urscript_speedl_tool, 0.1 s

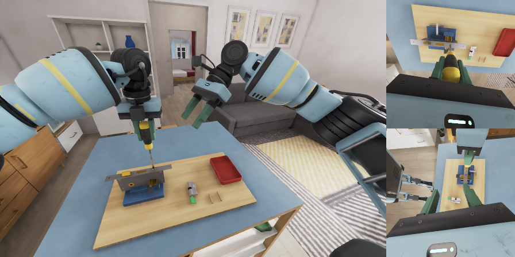R -7 170 344, -58 74 -34, -51 -1 86, 58. L -150 232 348, -1 100 1, 99 0 11, 29. Base. Camera 507, 0 50 86, 100 0 0

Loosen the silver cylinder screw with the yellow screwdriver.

speedl(in_tool([0.000, 0.000, 0.000, 0.00, 0.00, 0.00]), a=5) # right
rq_move(121) # right
speedl(in_tool([0.000, 0.000, 0.000, 0.00, 0.01, -2.01]), a=5) # left
rq_move(255) # left
set_base([0.000, 0.000, 0.00])
